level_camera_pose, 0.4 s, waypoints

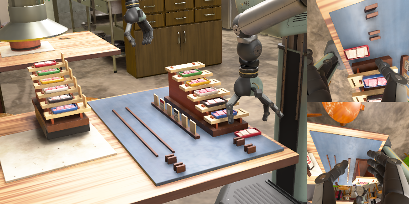R -78 383 1767, 15 97 -21, 80 0 60, 47, tips 0 -33 145, 23 31 147, 0 32 147, -23 32 146. L 281 542 1248, 0 100 0, -100 0 -7, 95, tips 0 54 145, 23 -103 128, 0 -59 146, -23 -104 128. Base. Camera 616, -2 35 94, 100 5 0
R481596692515597479580500560047t500500500i500500500m500500500r500500500 L570636562500600500400500493095t500500500i500500500m500500500r500500500 B500500500

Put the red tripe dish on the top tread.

R480596692515597479580500560048t500499500m500499500 L570646562500600501400500494095m500501499
